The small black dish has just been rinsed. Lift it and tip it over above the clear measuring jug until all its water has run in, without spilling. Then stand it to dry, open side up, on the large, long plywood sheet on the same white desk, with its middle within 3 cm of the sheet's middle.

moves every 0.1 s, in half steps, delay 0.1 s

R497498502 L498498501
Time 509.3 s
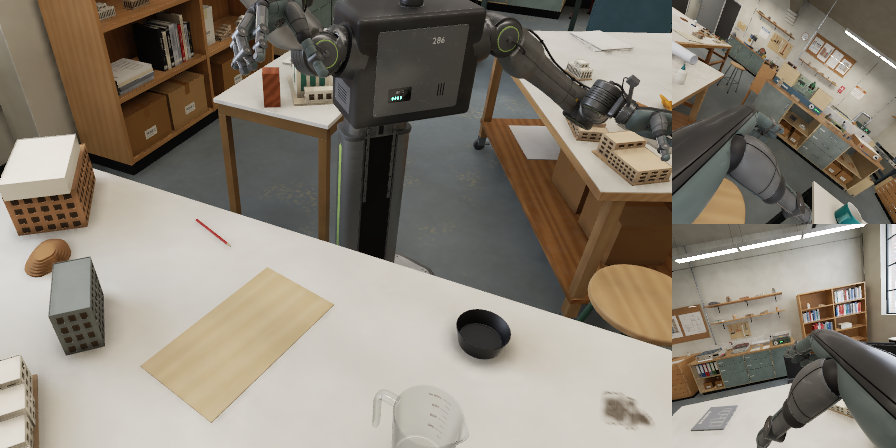C538 R480579458532557424428463442114t518487647i525624648m505625649r485625645l467623622e417538564 L712654526522534409403503478114t518513647i525376648m505376649r485375645l467377622e699679638

R494500502502502499500t500503501i500496501m500496500r500496500l500497501
R488504501502504496500t500507501i500493501m500493500r500493500l500495503
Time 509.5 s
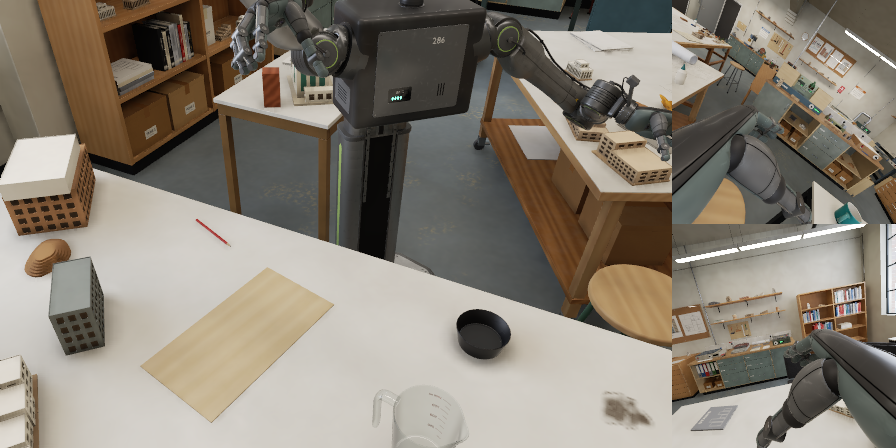C538 R480579458532557424427463442114t518487647i525624649m505624649r485625645l467623622e417538564 L712654526522535409403503478114t518513647i525376648m505376649r485375645l467377622e699679638

R478512501506510491500t500510501i500491500m500490500r500490500l500493504 L500498503
R466520500509516486500t500511500i500491500m500490500r500490500
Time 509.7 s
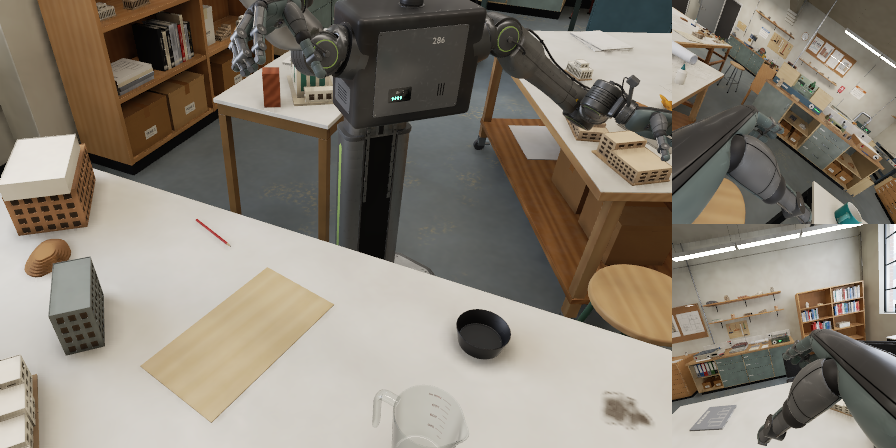C538 R480579458531557424426465443107t518493648i525618650m505619649r485619645l466619624e417539564 L712654526522535409403503478114t518513647i525376648m505376649r485375645l467377622e699679638

R454528501515522479500t500510500i500491500m500490500r500490500l501494503
R448538500518526474500t500510500i500490500m500490500r500490500l500494502
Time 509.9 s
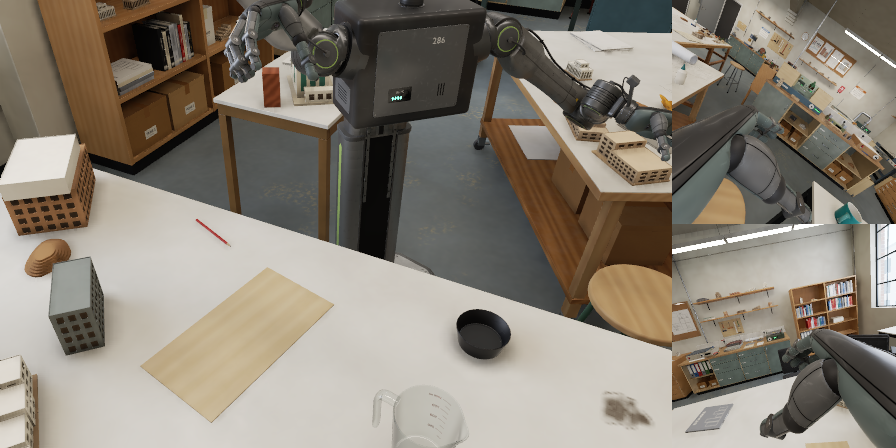C538 R477581458530558425422470446094t518500648i525612649m505612649r485612645l467614627e415540563 L712654526522535409403503478114t518513647i525376648m505376649r485375645l467377622e699679638

R448544503520528470500t500510500i500489500m500489500r500490500l500493503
R449550505523530471500t500511500i500489500m500489500r500489500l500492502
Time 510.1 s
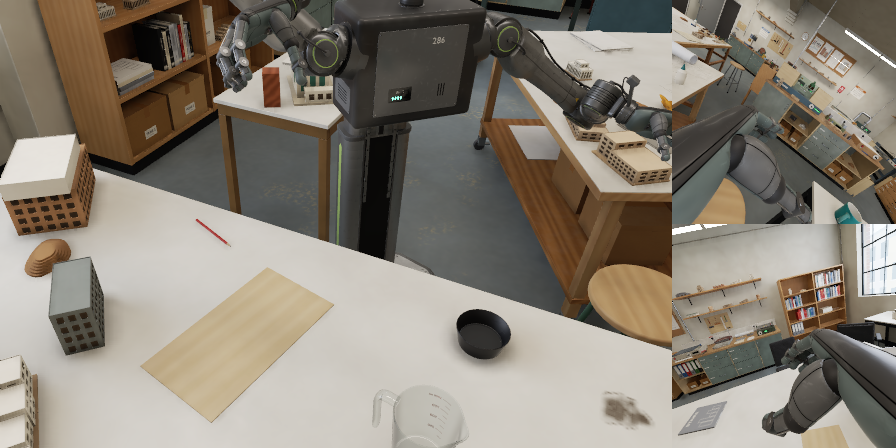C538 R472585458529560426415480451081t518506648i525605649m505606649r485606645l467610628e412544561 L712654526522535409403503478114t518513647i525376648m505376649r485375645l467377622e699679638

R454552508525528470500t500510500i500490500m500489500r500489500l500490501
R461554511525528470500t500509500i500490500m500489500r500489500l500490500
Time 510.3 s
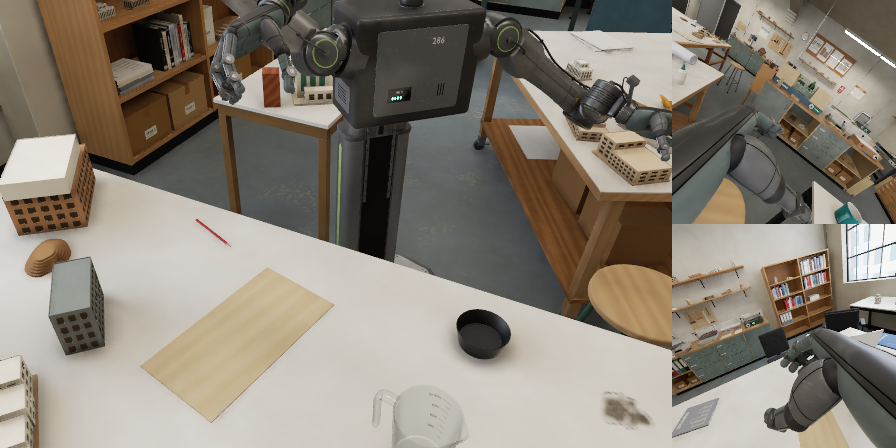C538 R468590458529562427410492457067t518513648i525597649m505598649r485599645l467604630e409547558 L712654526522535409403503478114t518513647i525376648m505376649r485375645l467377622e699679638

R468554513525526470500t500509500i500490500m500489500r500490500l500490500
R473556514525526470500t500509500i500489500m500490500r500490500l500490500
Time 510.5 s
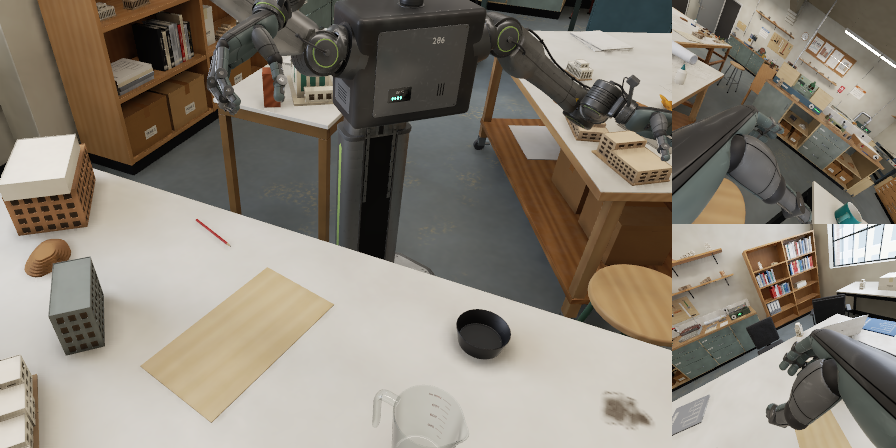C538 R465595459529565430407504465054t518519648i525591649m505591649r485591645l467597630e406552556 L712654526522535409403503478114t518513647i525376648m505376649r485375645l467377622e699679638

R479556515525524467500t500509500i500489500m500490500r500489500l500490500
R485556516525524467500t500510500i500494500m500495500r500495500l500490500
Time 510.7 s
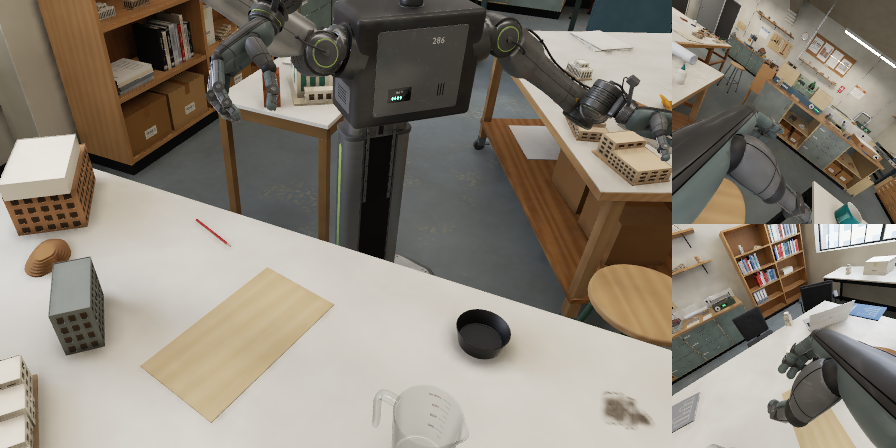C538 R463600460530567432405515472042t518524648i525584650m505584649r485585645l467590630e404555553 L712654526522535409403503478114t518513647i525376648m505376649r485375645l467377622e699679638

R487556517525522467500t500504500i500496500m500495500r500495500l500495500
R493554517525522467500t500504500i500498500l500495500
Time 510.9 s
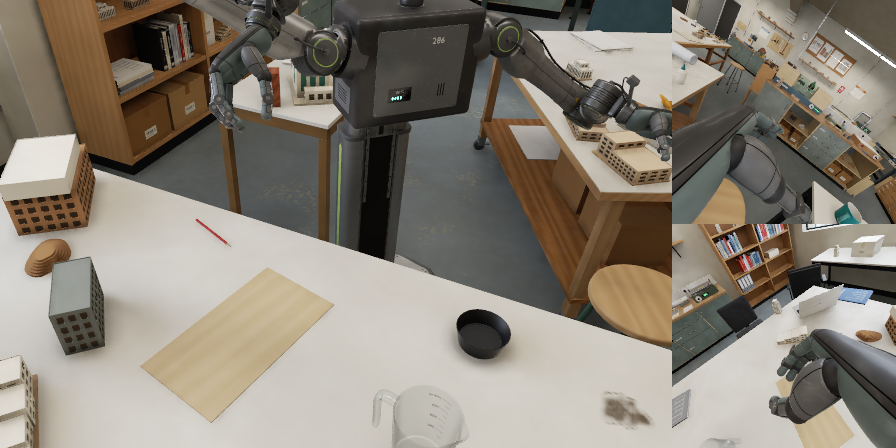C538 R462605461533569435406527481032t518530648i525580649m505580649r485581645l467584630e402560550 L712654526522535409403503478114t518513647i525376648m505376649r485375645l467377622e699679638

R500554517525520467500t500503499i500497499m500499499
R503552515525520467500t501509498i500495499m500498499e482564461
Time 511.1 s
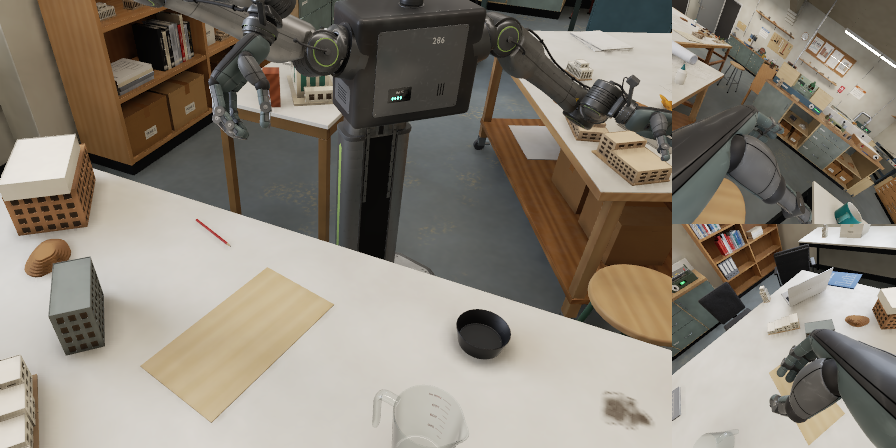C538 R462610463536570438408538490028t518532648i525578649m505578649r485578645l467582630e399566546 L712654526522535409403503478114t518513647i525376648m505376649r485375645l467377622e699679638

R511550515526520464500t500501500i501500500m500499500e481572457
R515548514526520464500i500502501m500500501e486562463
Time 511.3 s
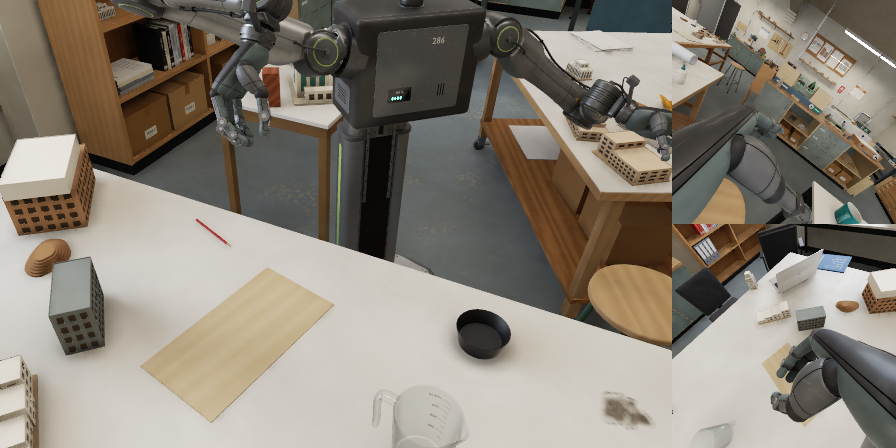C538 R463615464540571441412548498022t519536647i525575649m505578648r485578645l467580630e397572543 L712654526522535409403503478114t518513647i525376648m505376649r485375645l467377622e699679638

R517548510524520465500t499497501e490558465
R521546509524520465500i500501500e491570460
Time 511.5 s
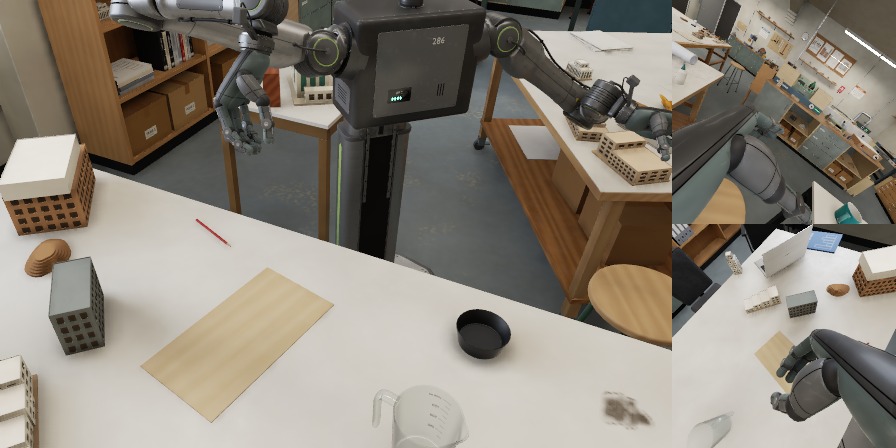C538 R464619465544570444418557508025t518534648i525577650m505578649r485578645l467580630e396578540 L712654526522535409403503478114t518513647i525376648m505376649r485375645l467377622e700679638

R527544507524520465500e491592447
R531542505524520465500
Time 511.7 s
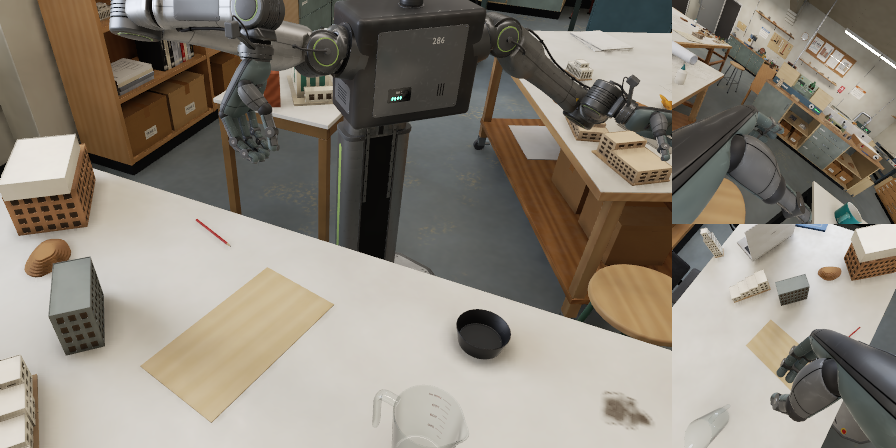C538 R467623465548569446426565517026t518534648i525578649m505578649r485578645l467580630e395583537 L712654526522535409403503478114t518513647i525376648m505376649r485375645l467377622e699679638

R534542503525520467500
R539540499525520467500
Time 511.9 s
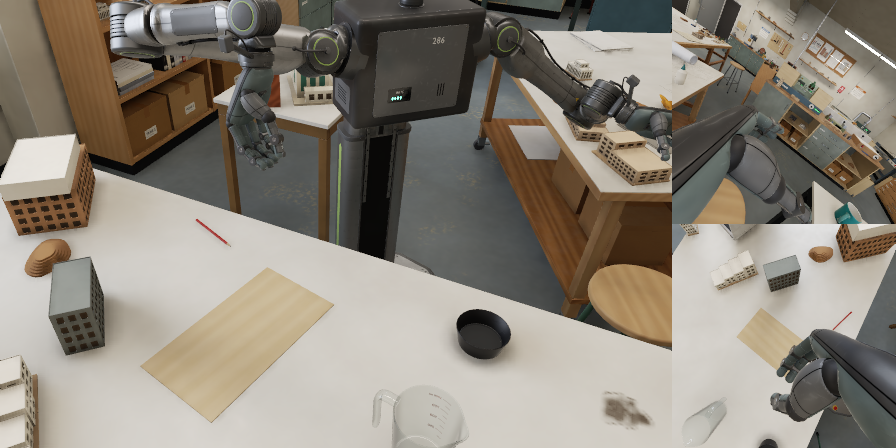C538 R470627465552568448435571527026t518534648i525578649m505578649r485578645l467580630e395591532 L712654526522535409403503478114t518513647i525376648m505376649r485375645l467377622e699679638

R543540498527520466500
R546540496525522467500
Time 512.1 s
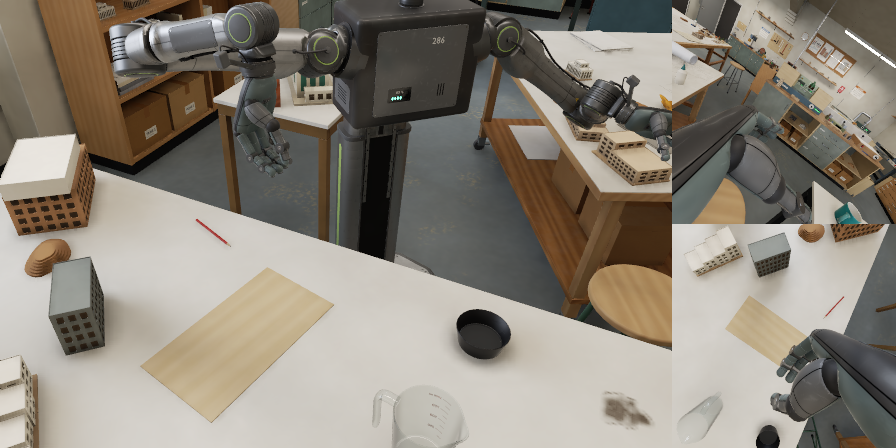C538 R473631465556566450444574537026t518533648i525578649m505578649r485578645l467580630e395599527 L712654526522535409403503478114t518513647i525376648m505376649r485375645l467377622e699679638

R551540492525522467500
R556540492525522467500
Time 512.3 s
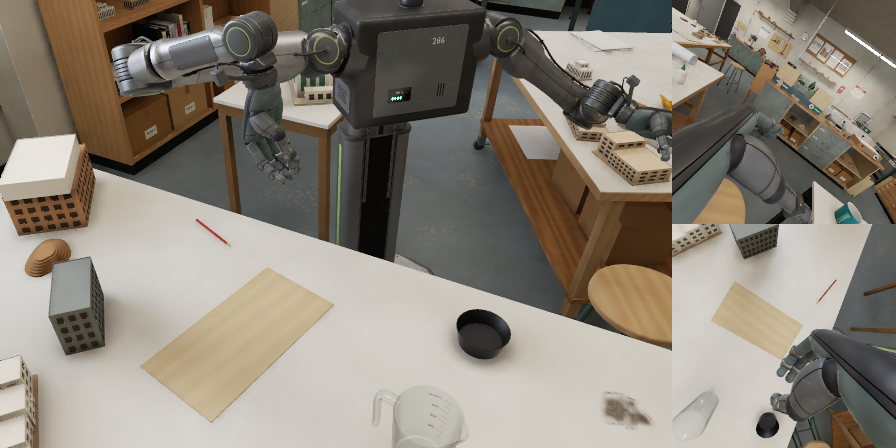C538 R478634465559564451455576546026t518533648i525578649m505578649r485578645l467580630e397608522 L712654526522535409403503478114t518513647i525376648m505376649r485375645l467377622e699679638

R559540489527522468500
R562540487527524468500
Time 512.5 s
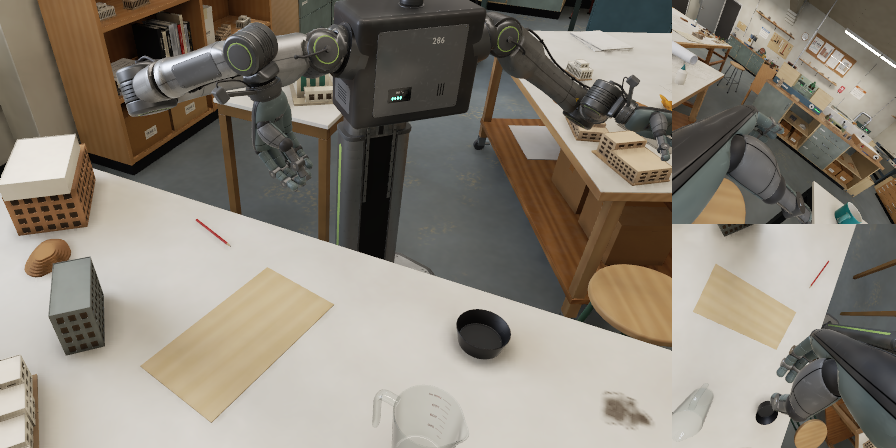C538 R483638464562562452466576555026t518533648i525578649m505578649r485578645l467580630e399616518 L712654526522535409403503478114t518513647i525376648m505376649r485375645l467377622e699679638

R567540484528524470500
R572542480529524472500
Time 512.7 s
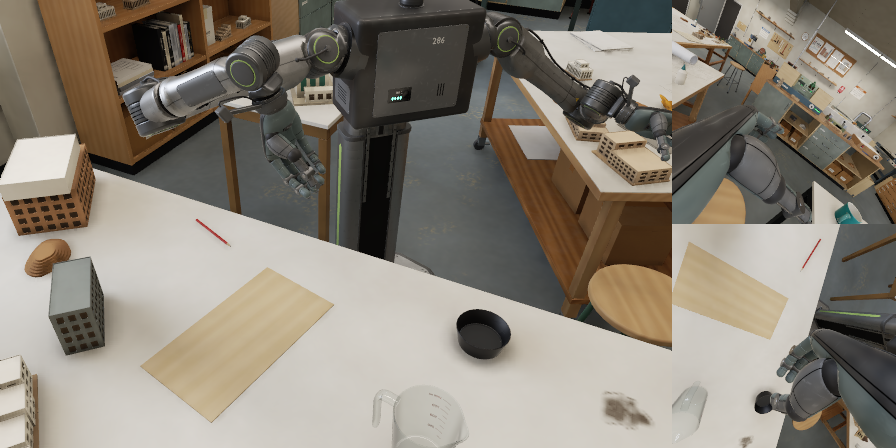C538 R489642462564560453478574564026t518533648i525578649m505578649r485578645l467580630e403625513 L712654526522535409403503478114t518513647i525376648m505376649r485375645l467377622e699679638

R579544480527524473500
R584546479528524474500
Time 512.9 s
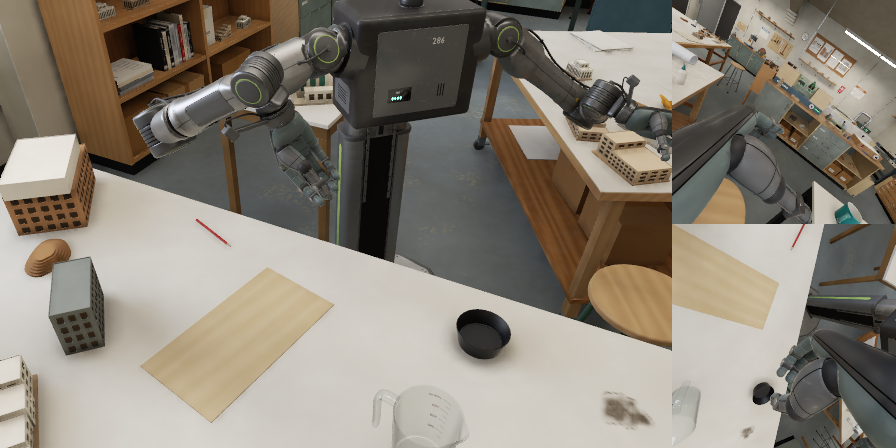C538 R495645460566559453489569571026t518533648i525578649m505578649r485578645l467580630e408635508 L712654526522535409403503478114t518513647i525376648m505376649r485375645l467377622e699679638

R588550478530526476500
R591552479529526479500
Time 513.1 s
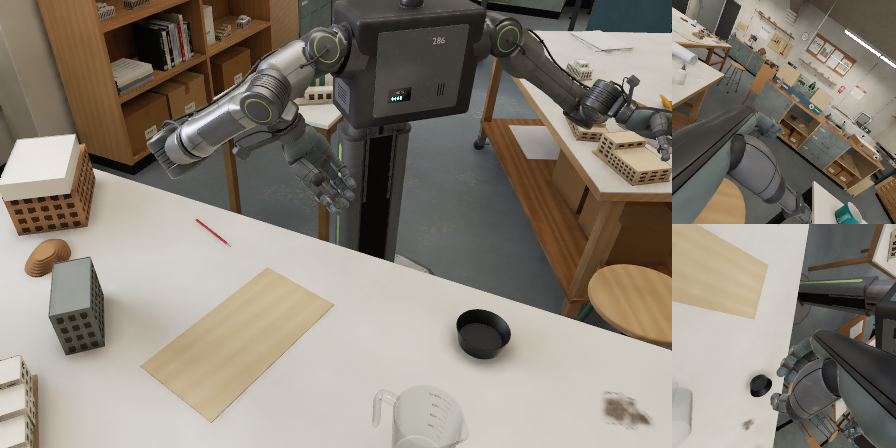C538 R503650458567558453500563578026t518533648i525578649m505578649r485578645l467580630e415644504 L712654526522535409403503478114t518513647i525376648m505376649r485375645l467377622e699679638

R598554478528526480500
R602556480529524482500
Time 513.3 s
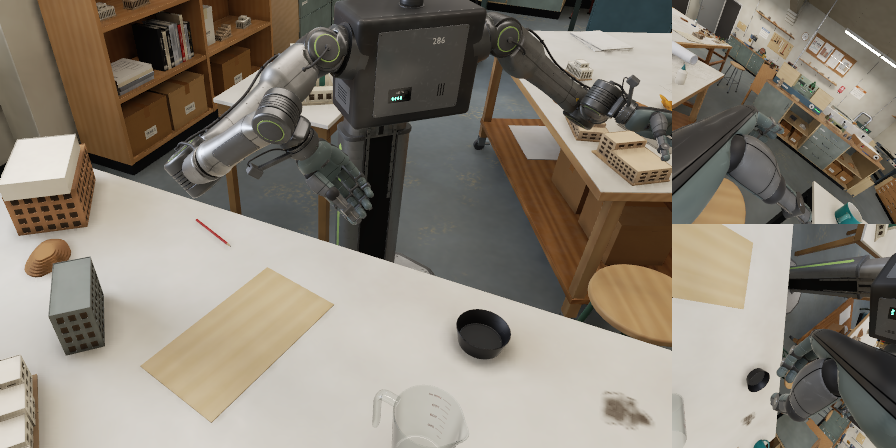C538 R511655456567558453510555583026t518533648i525578649m505578649r485578645l467580630e423654500 L712654526522535409403503478114t518513647i525376648m505376649r485375645l467377622e699679638

R606558483528524484500
R607562484528526487500
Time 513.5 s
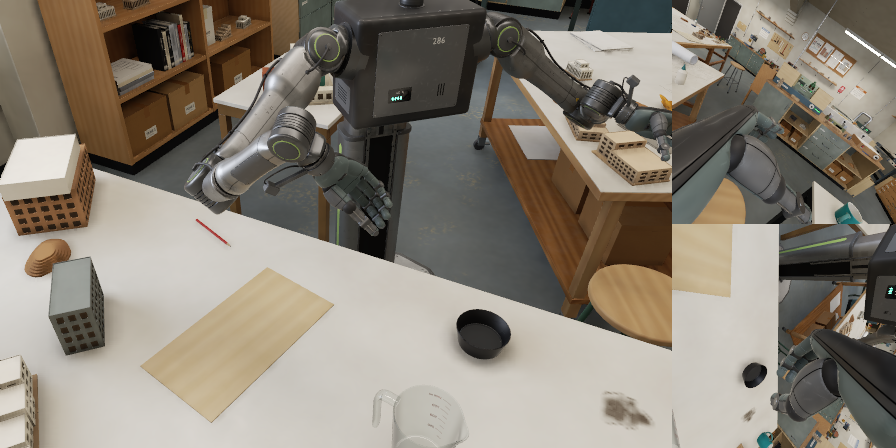C538 R521660454567558454519547586026t518533648i525578649m505578649r485578645l467580630e433663498 L712654526522535409403503478114t518513647i525376648m505376649r485375645l467377622e699679638

R612564488525526490500
R613564492524524492500
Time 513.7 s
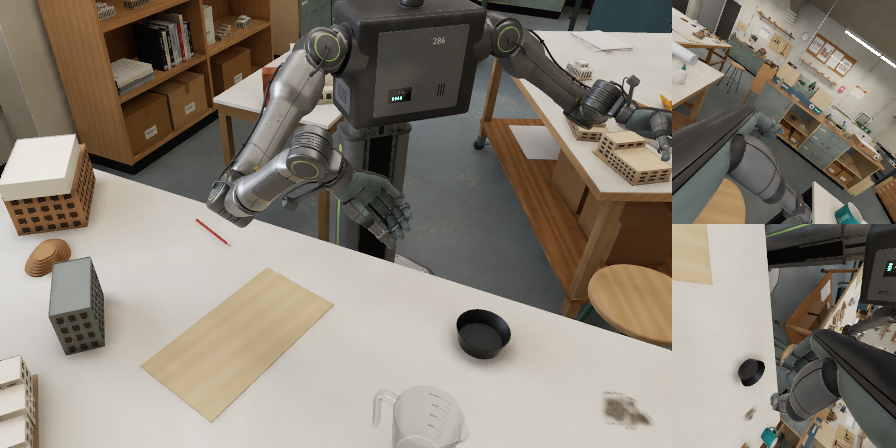C538 R530666452565560454528538588026t518533648i525578649m505578649r485578645l467580630e444672496 L712654526522535409403503478114t518513647i525376648m505376649r485375645l467377622e699679638

R614566497521524495500
R614568501520524498500
